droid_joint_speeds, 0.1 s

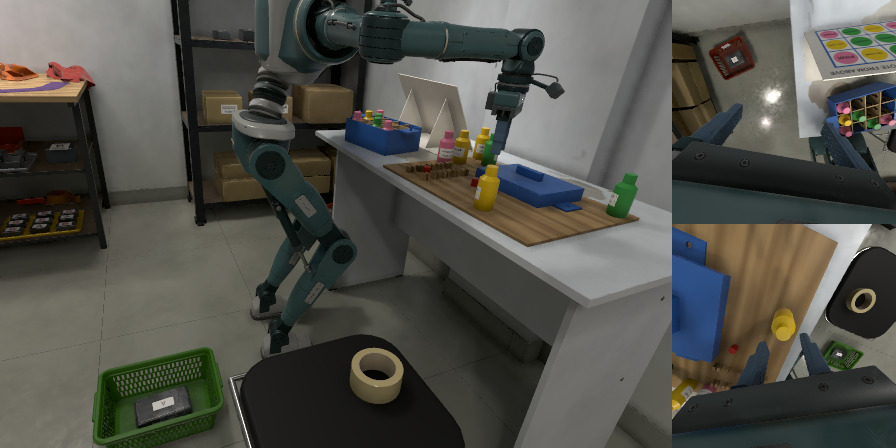R joints 117 96 -116 94 -92 91 48, 341 -567 910, 0 0 -100, -76 -65 0, 44. L joints 136 51 -125 83 -64 96 10, 482 351 1108, 1 0 -100, -26 -97 0, 110. Torso joints 353. Base. Camera -321 -1284 1119, 33 84 -43, 94 -34 7

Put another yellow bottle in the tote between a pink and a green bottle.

[-0.12, -0.01, -0.11, -0.02, 0.02, -0.23, 0.01, 0.60, 0.00, 0.00, 0.00, 0.00, 0.00, 0.00, 0.00, 0.00, -0.001, 0.000, 0.000, 0.00]
